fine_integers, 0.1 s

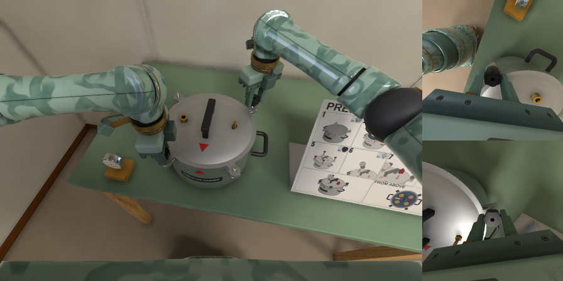R 573 -133 186, 0 0 -100, 50 -87 0, 34. L 382 121 187, 0 0 -100, 100 0 0, 34. Base. Head 0 56. Camera 131 0 619, 56 0 -83, 0 -100 0
57271,-13275,18590,-30336,-8062,19,3402,38191,12120,18748,-22182,-22236,14,3402,0,0,0,1,9784

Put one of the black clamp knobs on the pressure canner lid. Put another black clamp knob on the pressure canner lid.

57229,-13279,18067,-30338,-8068,25,2402,38140,12118,18197,-22193,-22237,7,0,0,4,-1,-2,9794
